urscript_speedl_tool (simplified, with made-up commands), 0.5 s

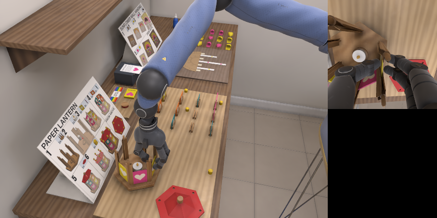R -31 841 700, 7 100 -2, 96 -8 -29, 7, tips 0 -16 176, 15 14 178, -15 14 177. Base. Camera 1742, 1 64 77, 100 -1 0

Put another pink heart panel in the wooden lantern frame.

speedl(in_tool([0.000, 0.006, -0.101, 0.00, 0.00, 0.00]), a=5)
rq_move(237)
set_thumb([0.000, -0.002, 0.000])
set_index([0.000, 0.003, 0.000])
set_middle([0.000, 0.002, 0.000])
set_base([0.000, 0.000, 0.000])
